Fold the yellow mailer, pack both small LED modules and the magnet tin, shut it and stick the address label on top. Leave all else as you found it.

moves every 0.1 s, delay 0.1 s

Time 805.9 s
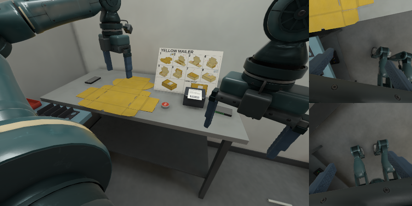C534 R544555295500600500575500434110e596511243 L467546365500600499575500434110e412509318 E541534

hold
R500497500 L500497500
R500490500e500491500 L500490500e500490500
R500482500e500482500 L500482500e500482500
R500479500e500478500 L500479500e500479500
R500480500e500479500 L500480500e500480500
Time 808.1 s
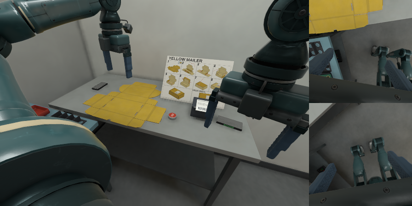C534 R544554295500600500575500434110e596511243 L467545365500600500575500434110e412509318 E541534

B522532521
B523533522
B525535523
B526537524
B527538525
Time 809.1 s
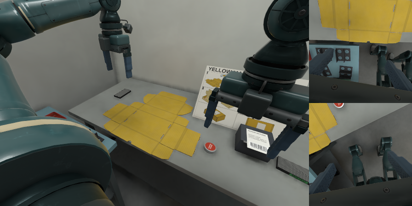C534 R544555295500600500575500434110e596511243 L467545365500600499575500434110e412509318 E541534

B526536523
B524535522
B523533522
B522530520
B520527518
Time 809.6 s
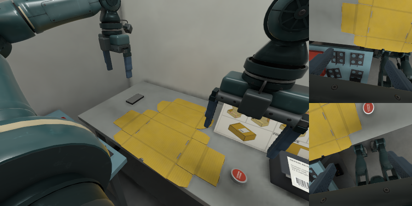C534 R544554295500600500575500434110e596511243 L467545365500600499575500434110e412509318 E541534

B517524516
B515521514
B513518512
B511515510
B508511507
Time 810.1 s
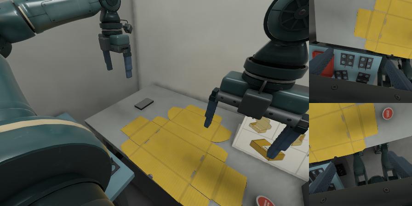C534 R544555295500600500575500434110e596511243 L467545365500600499575500434110e412509318 E541534

B505508505
B503504503
hold
hold
hold
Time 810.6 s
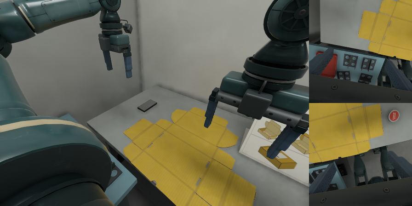C534 R544555295500600500575500434110e596511243 L467546365500600499575500434110e412509318 E541534

hold
hold
hold
E497500
E479503
E449508
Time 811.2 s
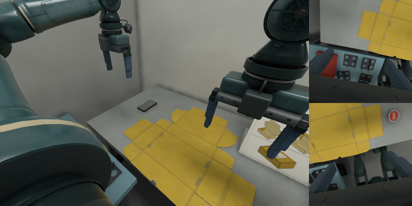C534 R544555296500600500575500434110e596511243 L466545365500600499575500434110e411509318 E541534

E418513
E398515
E396515
E415513
E448508
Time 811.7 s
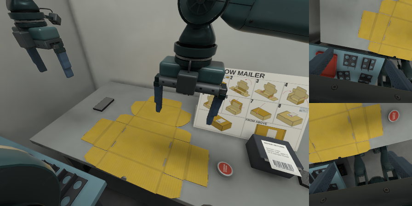C537 R514553308500600500595500469110e582510281 L414544341500600499595500469110e383507276 E517537

hold
hold
hold
hold
hold
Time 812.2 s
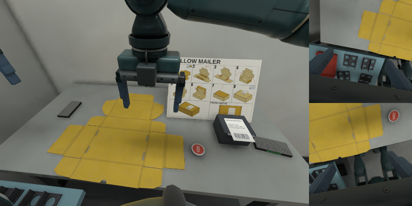C539 R499552309500600500599500487110e571509295 L395543324500600499599500487110e376507254 E507539

hold
R504518496500500500460 L502520496500500500460
R509535492500500500460 L505541492500500500460
R511542491500500500460 L505549491500500500460
R511542491500500500460 L505548490500500500460
R511541491500500500460 L505547490500499500460e490531492
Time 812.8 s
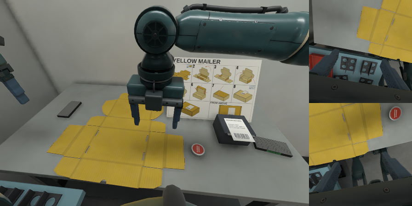C539 R502567306500600500599500487083e575515296 L397560321500600500599500487084e371517252 E507539

R510541491500500500460 L506547490500499500460e495517491
R511541491500500500460 L506547490500500500460e498504490
R511541491499500500460 L506547490500500500460e500496492
R511541491499500500460 L505547490500500500460
R510541490500500500460 L505548490500500500460
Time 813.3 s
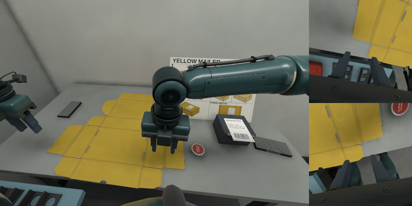C539 R508590301500600500599500487038e582526298 L401586315500600500599500487039e368526248 E507539

R510541491500500500466e508517500 L505548490500500500465
R510541491 L505547490
R510540491 L505546491
R510538491 L506544491
R506523495 L503527494
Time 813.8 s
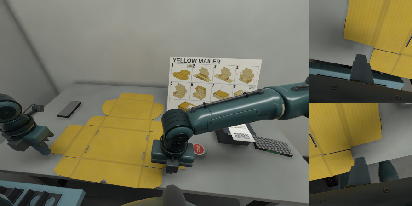C539 R513612296500600500599500487000e585537298 L404612310500600500599500487000e368528249 E507539

R502508498500499500500 L501509498
hold
hold
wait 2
R499505503 L500506500
R498511505 L501512499
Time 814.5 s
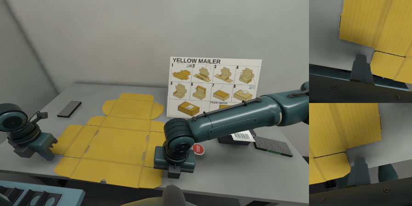C539 R514616295500600500599500487000e586540298 L404616309500600500599500487000e368531251 E507539

R495512503 L505512499
R492509502 L508509499
R488505502 L512505499
R485503502 L516504498
R487501502500500501500 L512502498
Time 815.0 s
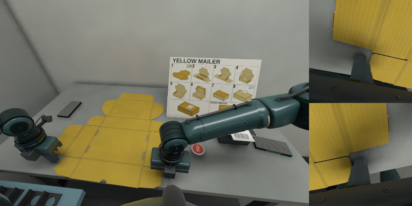C539 R511620297501600500599499487000e582543300 L407620309499600500599501487000e367536253 E507539

R493497501 L508498499
R495489501 L507490499
R492480501 L509481499
R488475501e494485502 L514476498e501496499
R487476502 L514477498e500496498
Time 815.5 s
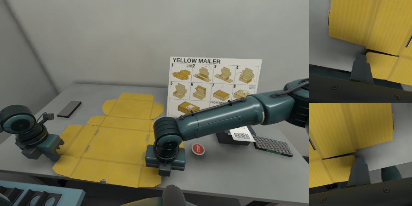C539 R509616297502600500599498487000e580541300 L409616309498600500599502488000e367535252 E507539

R502488500 L499490500e501487497
R519505498 L482506502e501484495
R519523498 L482523502e500498499
R507533499 L492533501e499514504
R501524500 L498525500e499512504
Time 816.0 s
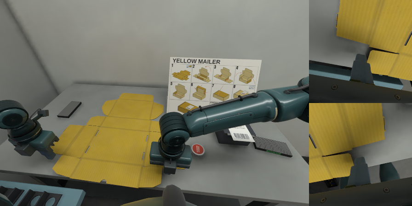C539 R512615297500600500599500487000e584540299 L406615309500600500599500488000e367532251 E507539

R500508500
L500503500
hold
R499502500 L501503500
R493501501 L507502500
R487499503 L513499499
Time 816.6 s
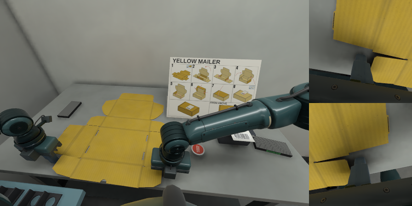C539 R512621297500600500599500487000e584543299 L406621309500600500599500487000e367535252 E507539

R486489503 L515489499
R490478501 L512478499
R487474501 L513474498
R484477501 L516478498
R481480502 L519481498
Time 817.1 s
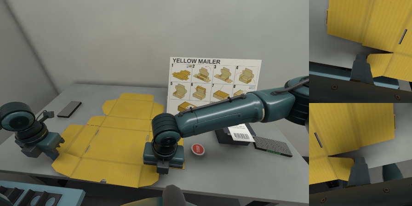C539 R506613298500600500599500487000e579540301 L412613308500600500599500487000e367535252 E507539

R479484503 L522484498
R476487503 L525487497
R475491503 L526492497
R477499503e478498503 L523499498
R481505503 L519505498
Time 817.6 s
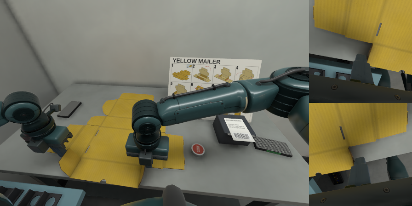C539 R495605299500600500599500487000e568537302 L423605307500600500599500487000e368546256 E507539

R480508503 L520508497
R477509503 L523510497
R478513503 L523513497
R481516502501500500500 L519516497
R485518502 L515518498
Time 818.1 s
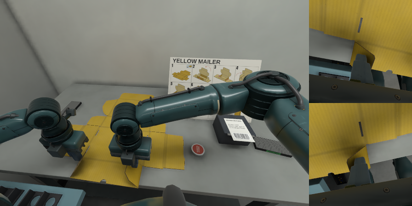C539 R483610301500600499599500487000e556540303 L435610305500600500599500487000e373562264 E507539

R490517501 L510518498
R494515501 L506515499
R497512501 L503512500
R499507500 L501507500
L500503500499500500500
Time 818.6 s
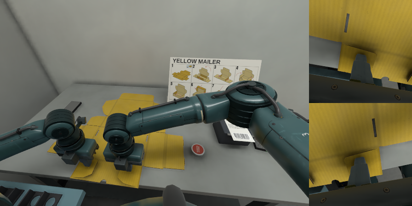C539 R478618301500600500599500487000e551545303 L440618305500600501599500487000e376570266 E507539

hold
R500502500
R500499500 L500500500
R500482500501500500500 L500482500502500499500
R501463502503500500500e503475500 L500463503504500499500e497492501
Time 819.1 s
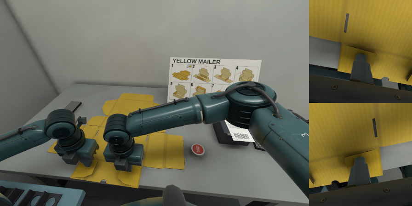C539 R478617301500600500599500487000e551545303 L440617305500600500599500487000e376570266 E507539

R506460512505500499500e507472500 L498460513504500500500e500491510
R511470524505500499500e511480500 L496470525504500500500e504495515
R515487535504500500500e515491500 L492486537504500500500
R520500540504500500500e517497500 L489500544504500499500
R525507539504500499500 L484508544504500499500
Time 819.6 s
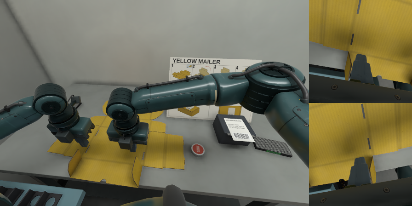C539 R483602313501600509599500487000e556535303 L438602317501600508599500487000e377567271 E507539

R530508536504500499500 L479509543505500500500
R533509532504500500500 L476509540505500500500
R535510530505500500500 L474510539505500500500
R536509531505500499500 L472510539505500500500
R536509531504500499500e523501496 L471510539505500500500
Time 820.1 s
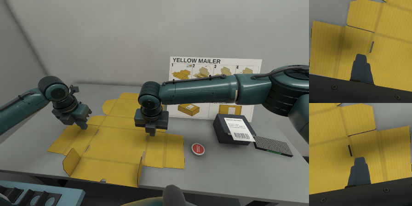C539 R501607331502599517599500487000e569536302 L426607340502599516599500487000e379569273 E507539

R535509530504500500500 L472510538505500500500
R534512530505500500500 L473512537505500500500
R529520528505501499500 L477521534505500500500
R521526522504500499500 L484528528505500500500
R508522513 L495524516
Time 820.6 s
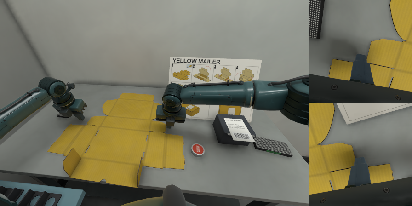C539 R519616347503597524599500487000e580540300 L412616360503597524599500487000e382571277 E507539

R496513505501500500500 L505513504
R488505502 L512506499
R485502502 L516504498
R488500501e489496503 L513502498
R493496500e496494501 L507499499
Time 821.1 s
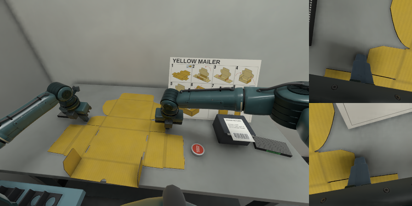C539 R517620350504597525599499487000e577544301 L415620362502597526599501487000e385575279 E507539

R494489500 L506492499
R493482500 L508483499500501498500
R488476501 L513477499
R487476500 L513478498
R501488498 L499490500
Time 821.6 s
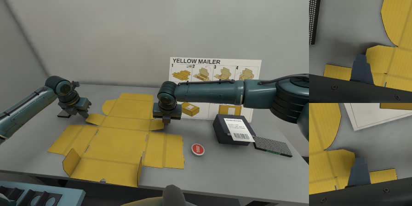C539 R514612351505597526599499486000e575540301 L417612362502597526599501487000e385573280 E507539

R518505496 L482506502
R519522498 L481522502
R508531499e503513499 L492531501e499504496
R502523500 L499523500e501505497
R500507501 L500507500
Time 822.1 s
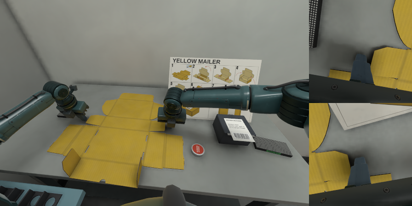C539 R520620349504597525599500487000e580542300 L412620362504597525599500487000e384573278 E507539

hold
hold
R492501501 L507502500
R486498502 L513499501
R486489502 L515490501
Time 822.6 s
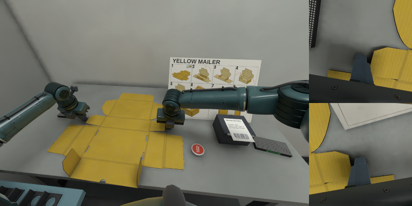C539 R518620350503597526599500487000e578543301 L414620363503597526599500487000e384574278 E507539

R491480502 L511480500
R488476501 L512476498
R484477501 L516478498
R480481502 L520481498
R477484502 L524484497
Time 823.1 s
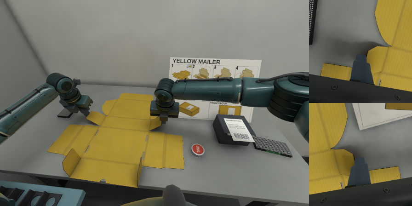C539 R511610351504597526599500486000e574540302 L420610362503597526599500487000e386573281 E507539

R474488503 L526489497
R474492503e475497503 L526494497
R477498503e477499502 L524498497
R481505503e481504501 L520505497
R480508503e479507501 L521508498
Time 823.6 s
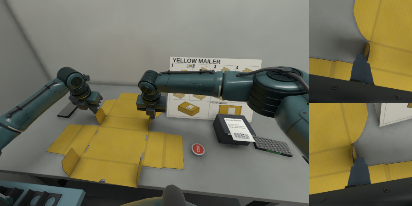C539 R499605352504597525599500487000e562537303 L433605360503597526599500487000e390574286 E507539

R477509503e476507500 L523510497
R478512503501500500500 L522513497
R480516503 L520517497
R485518502 L514518498
R490517502 L510517499
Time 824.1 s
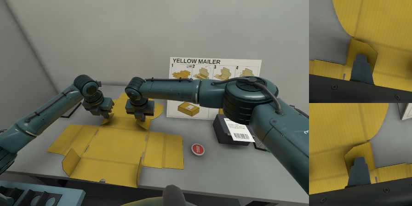C539 R487613354504597526599500487000e549542303 L444613359503597526599500487000e396578289 E507539

R494515501 L506515499
R497512500 L503512499
R498507500 L501507500
hold
hold
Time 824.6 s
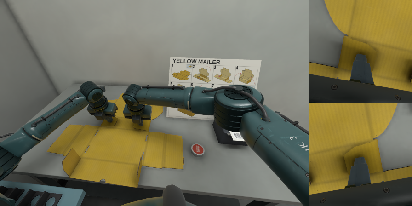C539 R485618354504596526599500486000e545547303 L446618359503596526599500487000e397581288 E507539

R499482500 L501495501495500500500
R500463497e507476502 L501485502491500501500e505497507
R501458488 L501477503490500501500e512487520
R500465475 L501476502489500502500e512484521
R500478463500500500500 L500476503489500502500e511481520
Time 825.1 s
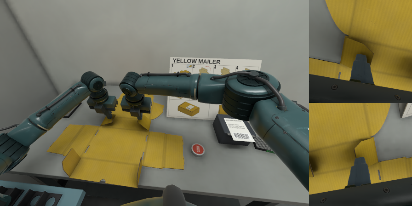C539 R485604350503596526599500487000e548539303 L447611359502599514599500487000e401578293 E507539

R501489456501500500540 L500477503490500501540e509478518
R502495452500500500540 L497477503490500501540e507475517
R502496452500500499540 L494479503490500501540e506475515
R503498452 L488486505490500501533e504477512
R504500452 L482494506490500501500e503479509
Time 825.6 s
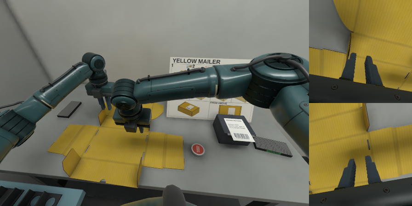C539 R485598326504596528599500487026e556531303 L445599361500600494599500487025e405566303 E507539

R505501452 L478498507490500501500e504481508
R506501453 L479500506491500501500e506485508
R507502453 L487501504495500501500e504491505
R506502456 L496500501498500501500
R504501472500501499500 L500500500
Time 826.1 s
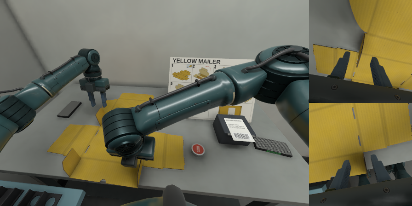C539 R488598300503596528599500487044e557527302 L436598364498598479599500487044e408557307 E507539

hold
R500500500500500500500
L500500500
R500500500
R500501500 L500501500
R500507501501500500500 L500510500496500500500e505498503
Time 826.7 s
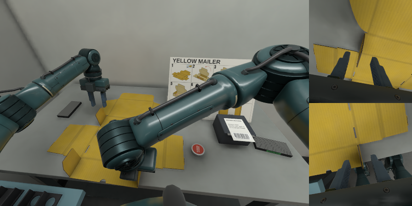C539 R488598295504596529599500487044e555527302 L436598364497598479599500487044e408557307 E507539

R499513501503500499500 L500518501492500501500e514497508
R499516501504500499500 L500522502491500502500e520499510
R500516501504500500478 L501522502490500501478
R500515501504500500500 L501522501490500501500
R500514501504500500500 L500521500491500501500
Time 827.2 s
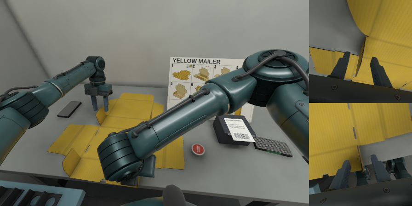C539 R488605296505594534599500486042e552530302 L436607365496594466599500487043e416557311 E507539

R500509501 L499513500495500501500
hold
L500500500
R500499500500500500478 L500500500500500500478
hold
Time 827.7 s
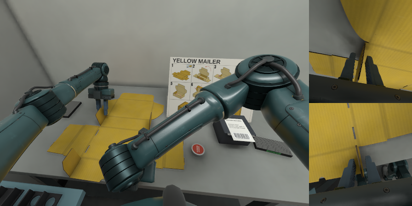C539 R488608296505593537599501486022e550531302 L436612365495591458599500487022e425557314 E507539

R500500500
hold
hold
hold
R501500500499500499500 L499500501501500501500
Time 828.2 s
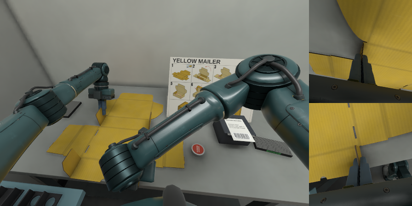C539 R488608296504593538599501487002e551531302 L436612365495590458599499487002e425557314 E507539

R501499502493500500500 L498499500505500499500
R501497504488501501500 L498497498509501498500
R501496505486501501500 L497495498510501497500
R501496506485501501500 L497495498510500496500
R501497506485501502500 L498495498511500496500
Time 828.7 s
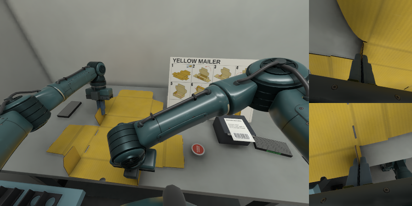C539 R488607299502598521599500487002e556533303 L436611364499595468599497486002e415559310 E507539

R501497506485501502500 L498495497511501497500
R501497506485501501500 L498495497511501497500
R501498507485501501500 L498496497511501497500
R501498507484501502500 L498496497511501497500
R501498507486501502500 L498496497511501496500
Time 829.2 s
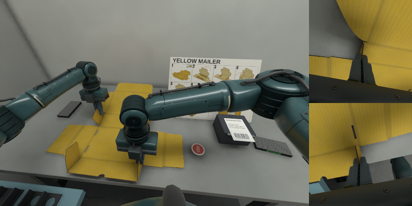C539 R489606302499600494599501487002e563539303 L435609362505599487599493485002e401561302 E507539

R501499504491500501500e499504500 L498496496511501496500
R500500501 L499496496511502497500
L499496496511502497500
L499497496511502497500
L499497496511501497500
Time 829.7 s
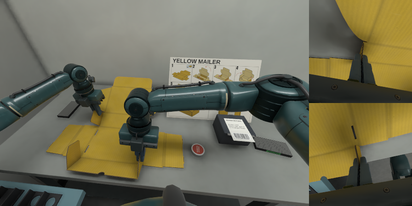C539 R489606304497599483599501487002e564541303 L435607359511599505598490481002e391562293 E507539

L499497496511501497500
L498497496511502497500
L498498496511502497500
L498498496511502497500
L499497496510502497500
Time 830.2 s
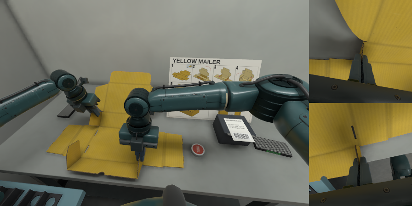C539 R489606304497599484599501487002e564541303 L434606357518595524597488477002e382561283 E507539

hold
L500499499503501500500
L500500500
L500500500501500500500
R500500501499501499507
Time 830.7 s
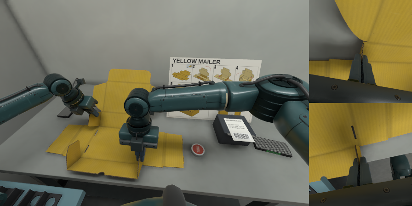C539 R489606304497599483599501487002e564541303 L434606356520593530596487475002e379560278 E507539

R501500509
R503501517
R503503521
R502505522502502501507
R501509523503502501507
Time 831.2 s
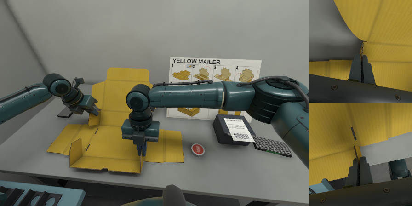C539 R490606309498598481599499488004e563542303 L433605357520592533596488476002e378560278 E507539

R501513523
R501516520502502500507
R501518517
R500519511
R499519506
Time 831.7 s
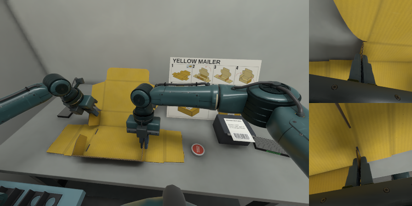C539 R492612319498598482599500487004e562545303 L433605357520593532596488476002e378560278 E507539

R499519504
R500517503
R500512502
hold
R500504500
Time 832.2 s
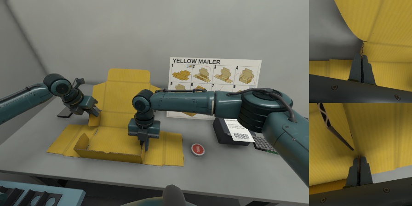C539 R491618320497598482599500487003e561549303 L433605356520593531596488475002e379560278 E507539

hold
R500504500
R500508501
R500511501
R500509500
hold
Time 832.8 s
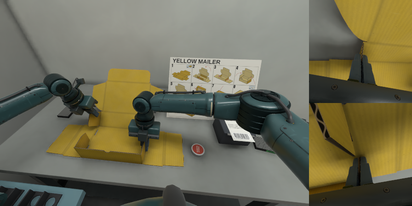C539 R491620321497598482599500486003e561551303 L433605356520593531596488475002e379560278 E507539

hold
R500504503500499500506e499497500 L497500498507499498506
R500503505e498499500 L495499496513498497500
R500503507500499500500e497501500 L494498496515499497500
R500503507500499500500 L495498497516500497500
R500503507 L496500496516501497500
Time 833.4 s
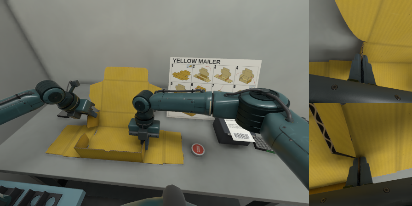C539 R491620323498598482599500488003e559549303 L432605355523587544596488475002e374557270 E507539

R500503507501499500500 L497500496516501498500
R500503508 L497501496515501498500
R500503508501499500500 L497502496515501498500
R500502508 L497503496515502499500
R500503508500499500500 L498505496515502500500
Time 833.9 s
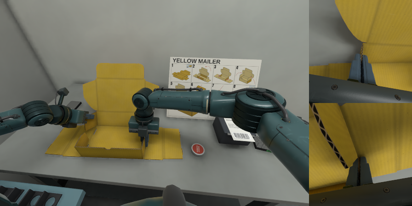C539 R491620326499599483600500490003e557549303 L430605353527569567595490472002e369549259 E507539

R500502507 L498507496513502500500
R499502507500499500500 L499509496512502501500
R499502507 L499511497511501502500
R499502507500499501500 L499513497511501502500
R499502506 L499514497509501501506
